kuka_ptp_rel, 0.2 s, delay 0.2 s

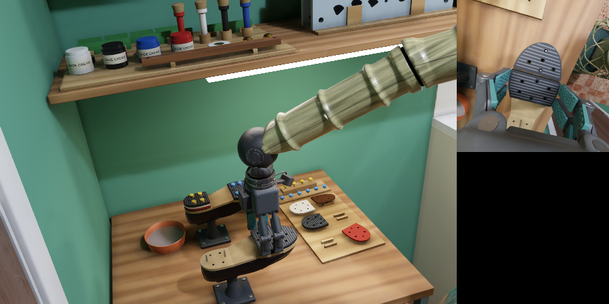R joints 155 -6 51 102 -18 -59 151, 537 225 157, -1 1 -100, -100 3 1, 87. Torso joints 401. Base. Camera -201 464 792, 86 -20 -46, -28 -96 -10

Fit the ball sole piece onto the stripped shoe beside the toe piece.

PTP_REL {A1 -0.11, A2 -0.16, A3 -0.08, A4 0.00, A5 0.01, A6 0.20, A7 0.00}
GRIP(83.6)
